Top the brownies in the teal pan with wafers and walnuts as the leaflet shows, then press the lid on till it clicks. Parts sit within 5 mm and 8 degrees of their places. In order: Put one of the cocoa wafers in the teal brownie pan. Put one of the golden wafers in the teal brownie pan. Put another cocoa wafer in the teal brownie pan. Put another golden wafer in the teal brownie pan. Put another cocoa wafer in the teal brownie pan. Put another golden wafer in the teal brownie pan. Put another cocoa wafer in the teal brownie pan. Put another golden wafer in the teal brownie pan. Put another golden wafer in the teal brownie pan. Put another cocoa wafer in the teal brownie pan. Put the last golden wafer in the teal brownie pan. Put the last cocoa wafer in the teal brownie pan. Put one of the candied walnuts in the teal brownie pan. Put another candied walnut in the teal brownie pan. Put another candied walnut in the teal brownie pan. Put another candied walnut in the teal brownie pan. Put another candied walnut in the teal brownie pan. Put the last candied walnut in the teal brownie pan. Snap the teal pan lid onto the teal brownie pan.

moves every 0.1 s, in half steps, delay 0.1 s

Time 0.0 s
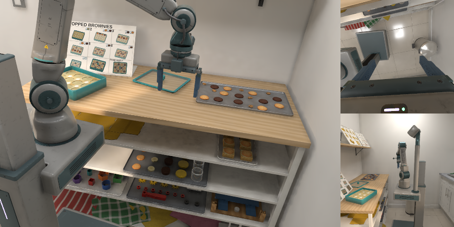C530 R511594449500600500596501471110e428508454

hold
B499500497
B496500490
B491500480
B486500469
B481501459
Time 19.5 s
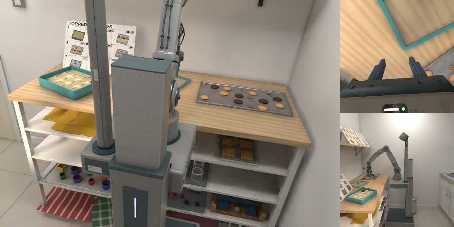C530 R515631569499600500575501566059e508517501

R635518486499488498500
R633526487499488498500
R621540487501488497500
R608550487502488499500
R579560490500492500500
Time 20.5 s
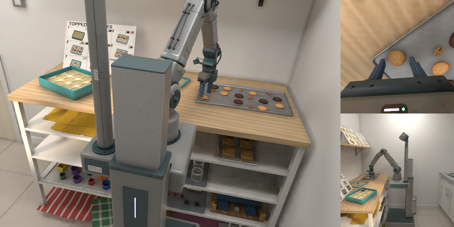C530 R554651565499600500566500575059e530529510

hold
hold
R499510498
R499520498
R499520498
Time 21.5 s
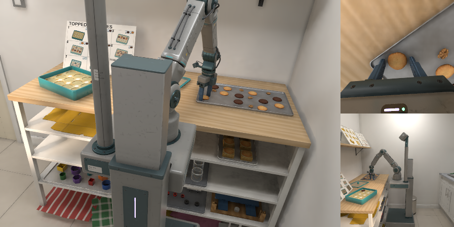C530 R554655564500600500566500575048e530530512

hold
hold
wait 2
R500478500
R497454502
R480430505502502499500
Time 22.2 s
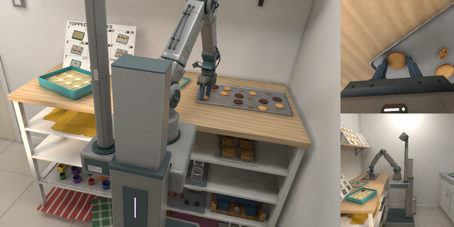C530 R554652564500600500566500575047e529528510

R456420507500504500500
R424422511500506500500
R398434514499510503500
R378454516499512503500
R370468518500512500500
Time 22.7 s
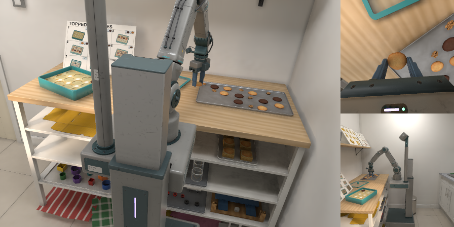C530 R540635566500600500569499572047e519520503

R367480520500512500500
R367486520500512500500
R367492520499514503500
R367496520499514503500
R366500519501512502500
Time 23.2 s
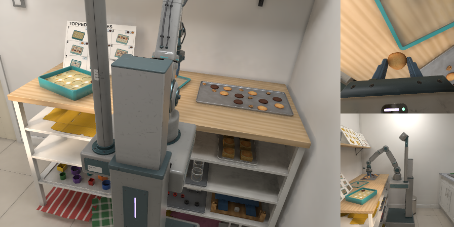C530 R507630571500600500577500564047e504518503

R367500520500512500500
R367500520500512500500
R367500520500512500500
R368500519501512502500
R367500518501514502500
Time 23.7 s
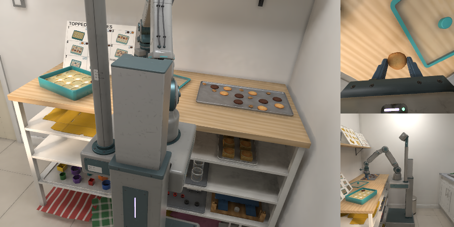C530 R473630576500600500583500555047e491521508

R368500519501514502500
R367500520500512500500
R367500520500512500500
R366502519501512502500
R367504518501512502500
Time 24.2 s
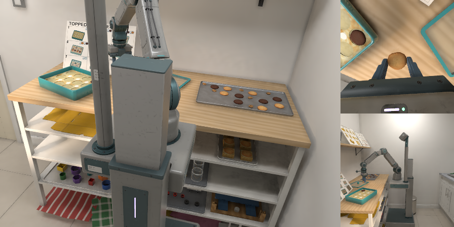C530 R436630582501600500590500544047e472531516

R370506518501512502500
R376512520501512502500
R384516518501512502500
R402524514500508500500
R425530510500506500500
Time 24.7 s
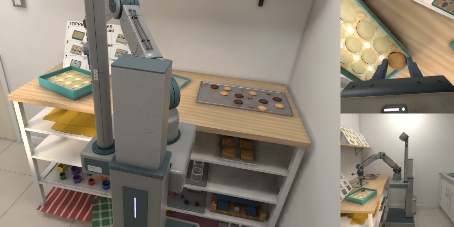C530 R404632586500600500594500534047e454547522

R454534508
R477532504
R494520501
hold
hold
